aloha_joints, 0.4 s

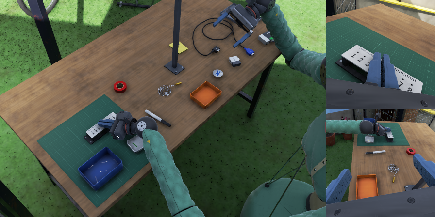R joints -11 48 54 141 -83 77 -27, 474 -465 1055, 74 55 -39, 67 -68 31, 110. L joints 58 11 -67 86 -3 -54 -118, 972 -176 813, 91 -28 -29, -29 -96 0, 3. Torso joints 527. Camera 711 570 1906, 1 -61 -80, -100 -3 1
[1.009, 0.199, -1.164, 1.492, -0.055, -0.947, -2.056, 0.03, -0.200, 0.845, 0.935, 2.466, -1.441, 1.344, -0.477, 1.00, 0.527]

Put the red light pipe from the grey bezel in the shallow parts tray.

[1.015, 0.199, -1.163, 1.494, -0.047, -0.951, -2.059, 0.03, -0.200, 0.845, 0.935, 2.466, -1.441, 1.344, -0.477, 1.00, 0.527]
